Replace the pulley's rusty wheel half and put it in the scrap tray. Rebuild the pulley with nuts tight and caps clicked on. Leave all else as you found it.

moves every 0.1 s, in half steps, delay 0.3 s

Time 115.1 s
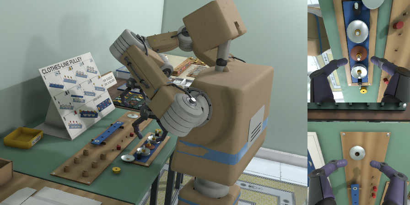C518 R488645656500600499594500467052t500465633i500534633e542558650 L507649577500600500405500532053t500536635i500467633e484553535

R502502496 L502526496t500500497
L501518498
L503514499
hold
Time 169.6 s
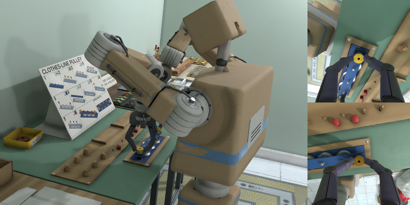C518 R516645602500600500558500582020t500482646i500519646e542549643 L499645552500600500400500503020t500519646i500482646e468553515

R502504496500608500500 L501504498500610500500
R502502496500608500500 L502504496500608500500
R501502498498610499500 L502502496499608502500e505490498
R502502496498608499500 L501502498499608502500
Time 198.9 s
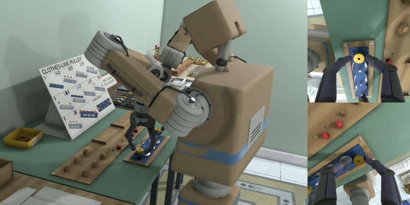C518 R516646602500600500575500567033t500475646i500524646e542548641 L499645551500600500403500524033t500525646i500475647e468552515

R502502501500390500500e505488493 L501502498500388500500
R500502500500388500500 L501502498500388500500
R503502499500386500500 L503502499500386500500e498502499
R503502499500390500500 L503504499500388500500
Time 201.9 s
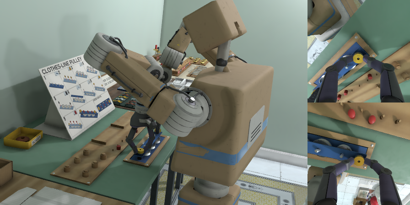C518 R516646602500600500522500598019t500482644i500518646e542546640 L499646552500600500409500458019t500517644i500482646e467554516

R503500499500612500500 L502500496500608500500
R503500499500612500500e500506504 L502500496500606500500e504488495
R503500499500612500500 L502500496499606502500
R503500499500612500500 L502500496499606502500
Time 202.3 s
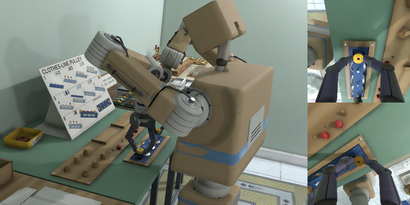C518 R516646602500600500586500551018t500482644i500517645e541549642 L499646552500600500406500535019t500517644i500482646e468553516

R503500499500604500500 L502500496500600500500
R503500499500568500500 L502500496500564500500
hold
L503500497500504500500
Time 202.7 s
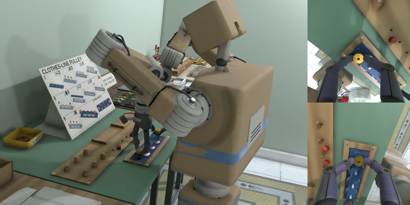C518 R516646602500600500596500473019t500482644i500518645e541551643 L499646552500600500458500591019t500518645i500482646e469551516

R503500499500504500500
hold
R503500499500510500500 L502500496500504500500
R503500499500540500500e503496499 L502500496500534500500
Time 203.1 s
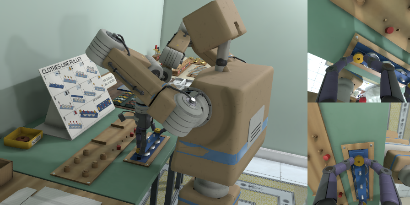C518 R516646602500600500590500456019t500482644i500518645e541552643 L499646552500600500476500597019t500518645i500482646e469551516

R503500499500570500500 L502500496500566500500
R503500499500586500500 L503500497500582500500e506488496
R499500493497582501500 L503500497502580501500
R497500492499554502500i500451460 L502500496502552501500
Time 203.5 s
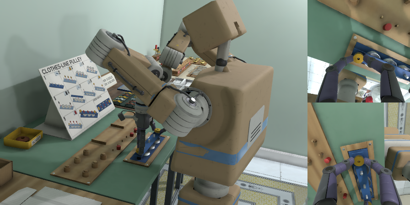C518 R516646602500600500581500441019t500482644i500518646e541551643 L499646552501600500493500600019t500518645i500482646e469551515

hold
R494500493499504502500
hold
L503500497500506500500
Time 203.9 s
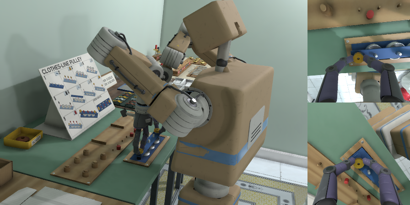C518 R517646603500600500546500411015t500484644i500516645e541553644 L499646552500600500537500593019t500518645i500482646e470550515

L503500497500536500500
L502500496500568500500
L502500496500582500500
L501500498500580500500
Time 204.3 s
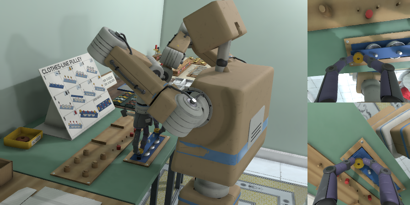C518 R517646603501600500545500411015t500484644i500516645e541553645 L499646552500600500541500591019t500517644i500482646e470550515

L501500498500550500500
L501500498500520500500e503490497
hold
hold
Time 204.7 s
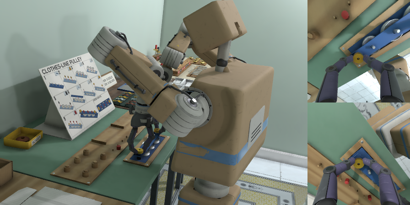C518 R517646603501600500545500411015t500484644i500516645e541553645 L499646552500600499583500556019t500517644i500482646e470550515

hold
hold
L501498498
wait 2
L501498498501548498500
L501498498501588498500
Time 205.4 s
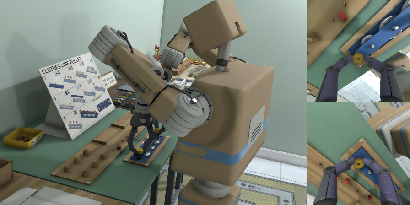C518 R517646603501600500545500411015t500484644i500516645e541553645 L499646552500600499584501554020t500518645i500482646e470549516

L501498498502568501500
hold
hold
hold
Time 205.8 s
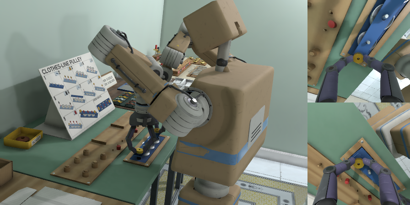C518 R517646603501600500545500411015t500484644i500516645e541553645 L499646551500600499598500519020t500518645i500481646e470549515

Rt500520491i500471485 Lt500480491i500532484
R495500491499498502500t500499500i500499500 Lt500501500i500501500
Rt500498500i500502500 Lt500502500i500498500
R496502494t500497500i500503500 Lt500503500i500497500
Rt500498500i500502500 L501502503500498500500t500502499i500498499
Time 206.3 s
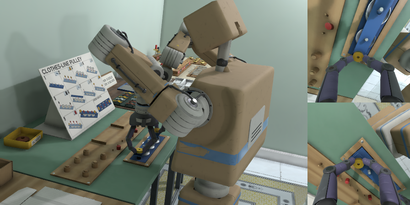C518 R517646603501600500545500411015t500483644i500516645e541553645 L499646551500600499599500514018t500516644i500482646e470548515

L502502501
Rt500499499i500500499 Li500499500
hold
hold
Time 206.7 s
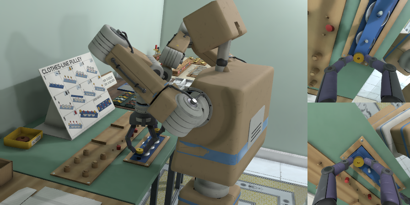C518 R516646602500600500545500411025t500479645i500520646e540553644 L499646552500600500599500514027t500521644i500478646e471548515

hold
Rt500501500
hold
L503502499
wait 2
Rt500496502i500499502 Lt500500502i500504500
R501502498
Ri500498501 Lt500499502i500504500
Ri500496500 Lt500497501i500499500
Ri500499500 Lt500499500
R500500500t500516495i500477491 Lt500485494i500524490
Rt500532485i500458474 L501504498t500470484i500544474
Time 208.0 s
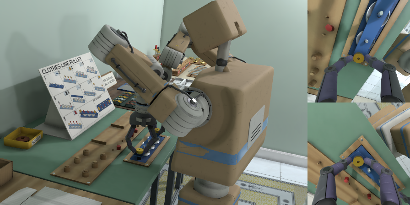C518 R516646602500600500546500411029t500474646i500520647e540553644 L499646552500600500599500515026t500522646i500479647e471548515

Rt500539476i500448457 Lt500461475i500554458
Rt500536478 Li500552459
R497500497t500536478i500449458 Lt500466479i500549465
R495500496499502502500i500450460 L501500507503502499500t500465478i500552460
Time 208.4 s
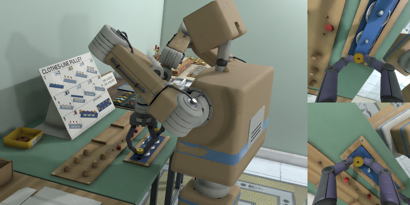C518 R516646602500600500546500411020t500480644i500517646e540553644 L499646551500600500599500515021t500519645i500481645e471548515

R495500496499508502500 L501500507503508499500i500552459
R495500496499532502500t500536478 L501500507502532501500
R495500496499566502500 L501502507502566501500e506490501
R495500496499570502500 L503502508503570499500
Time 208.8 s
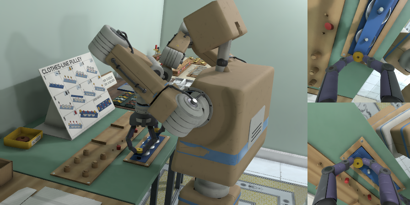C518 R517646603500600500544500410017t500481644i500515644e540553644 L499646551500600499599500513017t500516644i500482645e470548515

R494500498499538502500 L504500510503538499500
L508498521505512498500t500472481i500545463
Lt500474482i500539467
Lt500474483i500536471
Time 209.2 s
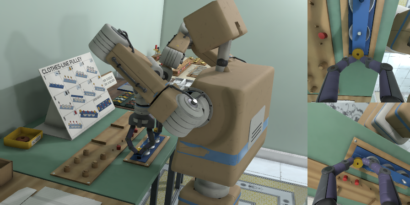C518 R517646602501600500507500400017t500481644i500514644e540554645 L498647548499600498597500476000t500508641i500491642e471547515

Rt500520491i500471485 L506498518t500477486i500532476
R494502498499500502500t500499500i500499500 L504498502t500492496i500513493
R496502498499498502500t500498500i500501500 L502496494t500511504i500486505
Rt500497500i500502500 L501496494t500518504i500476506
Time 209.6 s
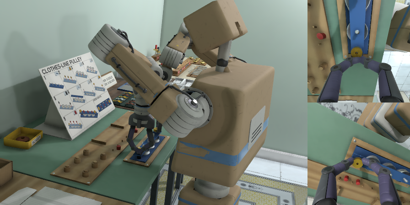C518 R517646602501600500506500400016t500481644i500514644e540554645 L498646548500600498597500474000t500507641i500499639e471547514

R496502498501478503500i500500499 L500488496t500519505i500475507
R499500497502438501500e503486493 L501474498t500511502i500478505
R503500499500412500500 L503474499500476500500i500491502
R504500500500402500500i500497499 L503486499500432500500i500498500
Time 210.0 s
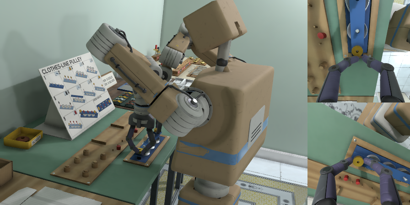C518 R516646602500600500509500400025t500477644i500519646e540554645 L498645547500600500596500473016t500520645i500487644e470547512

R504500500500400500500t500503500 L503498499500398500500e501496498
R503500499500400500500 L503502499500388500500t500499500
R502502501500402500500e505486493 L503502499500390500500
R502502501502402501500t500503499i500497499 L503504499500388500500
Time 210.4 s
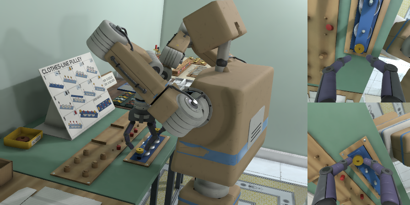C518 R516646602500600500567500426025t500476644i500518645e541553644 L498641547500600500600500507036t500527646i500474647e470544509

R503502499501402503500t500503499 L501502498500388500500
R501502498499400502500 L501502498500386500500e501500498
R503502499500422500500i500497499 L500502500500386500500
R502502501500462500500t500503499 L503502499500388500500
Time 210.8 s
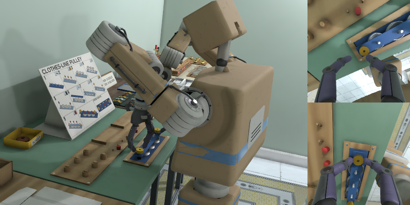C518 R516646602500600500599500489023t500478644i500518645e541550643 L499641547500600500563500578035t500526646i500474646e470545509

Ri500495498 L503502499500410500500
R501502498500500500500t500503499 L503502499500456500500
L503502499500488500500
Ri500495498
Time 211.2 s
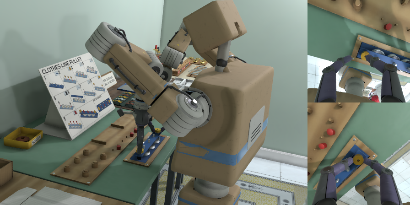C518 R516646602500600500594500534024t500479644i500519645e541549642 L498641547500600500486500599035t500526646i500474646e469546509

Ri500494498
hold
Rt500500501i500500499
Rt500497501i500503500
R502502501500498500500t500495502i500505501
Rt500495501i500506501
Rt500496501i500506502
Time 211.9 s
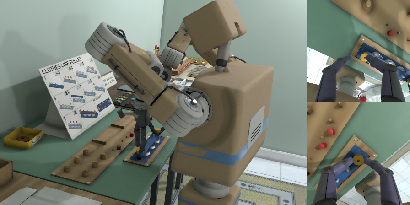C518 R516646602500600500594500534025t500478644i500520645e541549642 L498641547500600500475500597035t500526646i500474646e469546509

R500502500
hold
R500502500
hold
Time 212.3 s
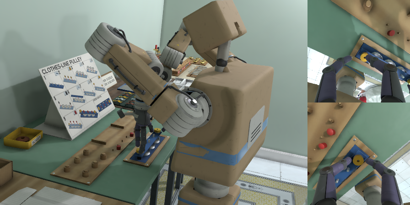C518 R516646602500600500594500535036t500473646i500526646e541549642 L498641547500600500475500597035t500526646i500474646e469546509

hold
Rt500505500i500495500
hold
Rt500505500i500495500
Rt500505500i500495500
Rt500505500i500495500
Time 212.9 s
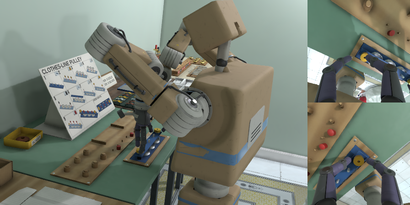C518 R515646603500600500594500535036t500474646i500526647e541550642 L498641547500600500475500597035t500526646i500474646e469546509

Rt500505500i500495500
Rt500506498i500491497
Rt500519491i500472486
Rt500531483i500457473
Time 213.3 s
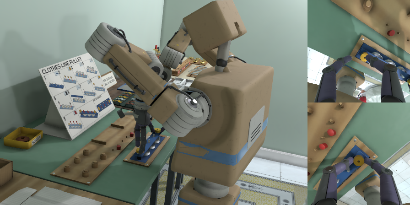C518 R515646603500600500594500535024t500480647i500520647e541550642 L498641547500600500475500597035t500526646i500474646e469546509

Rt500534480i500453468
R503500499500502500500
R503500499500508500500
R503500499500518500500
R502498501500550500500e503496499
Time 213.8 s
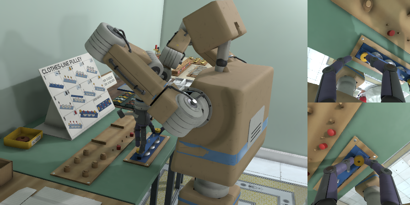C518 R515646603500600500594500535019t500482645i500518646e541550642 L498641547500600500475500597035t500526646i500474646e469546509

R500498500500574500500
R500500500502556501500
hold
R503498499500504500500
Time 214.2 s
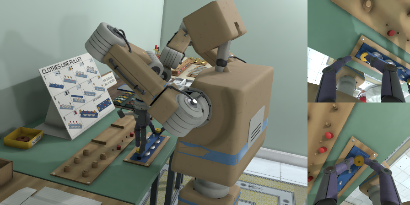C518 R516646603500600500598500518019t500483645i500518646e541550642 L498641547500600500475500597035t500526646i500474646e469546509

hold
R503500499500508500500
R501500498500548500500
R500498500500582500500
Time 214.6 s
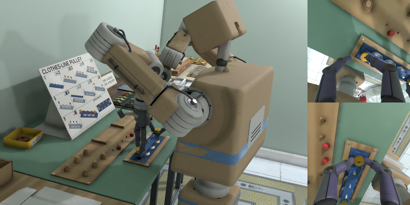C518 R516646603500600500600500493019t500482645i500518646e541550642 L498641547500600500475500597035t500526646i500474646e469546509

R500498500499562502500
hold
hold
hold
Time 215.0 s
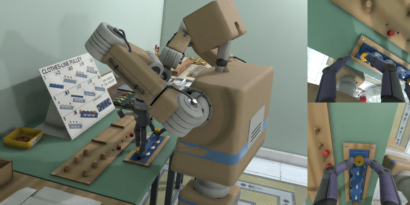C518 R516646603500600500593500463019t500483645i500518646e541551643 L498641547500600500475500597035t500526646i500474646e469546509

hold
hold
R500496500
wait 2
R501498498
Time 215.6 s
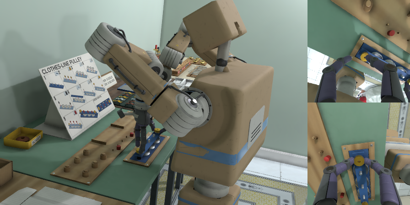C518 R516646603500600500589500454019t500483645i500518646e541552644 L498641547500600500475500597035t500526646i500474646e469546509

hold
R501498498500510500500
R501498498500548500500
R501498498500582500500e502498501
R500498500500566500500
R502498501502528501500
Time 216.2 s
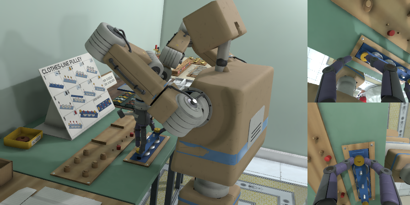C518 R515646603500600500588500452019t500482645i500518646e541552644 L498641547500600500475500597035t500526646i500474646e469546509

hold
hold
hold
Rt500524488i500462478 L496502505500494500500t500501500i500499500
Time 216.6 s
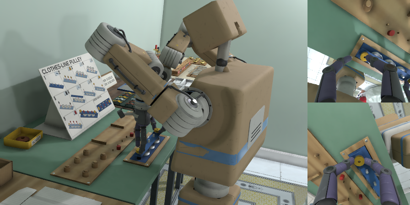C518 R515646603500600500562500422020t500482645i500519646e541552644 L498641547500600500475500597035t500526646i500474646e469546509

R496498494t500508497i500485495 L490502509500486500500
Rt500499500i500501500 L483502514500474500500
Rt500497500i500503500 L478500521500466500500e503498503
R497498497500498500500t500496500i500504500 L476500525500462500500
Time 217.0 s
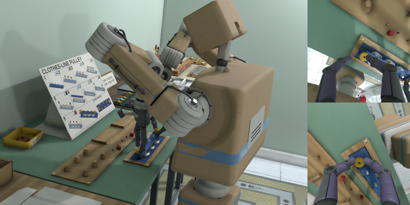C518 R516646603500600500561500421018t500484644i500519646e541552644 L498641548500600500474500596035t500526646i500474646e469546509

Rt500493500i500505499 L476502527502462501500
R500492500500498500500t500493500i500505499 L476502525502462501500
R497484501500496500500t500495501i500503500 L476502525499462502500
R487482505500486500500i500501500 L478502526499462502500
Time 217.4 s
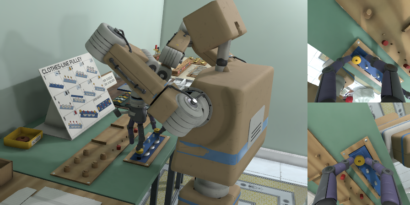C518 R515645603500600500562500421027t500480645i500523647e541552644 L494641552501600500452501588037t500527646i500473646e469547510

R474484511500478500500 L476502527500462500500
R463492515500472500500 L476500527502464501500
R458498517500466500500 L476500525502462501500
R456500516500464500500 L476502525500462500500
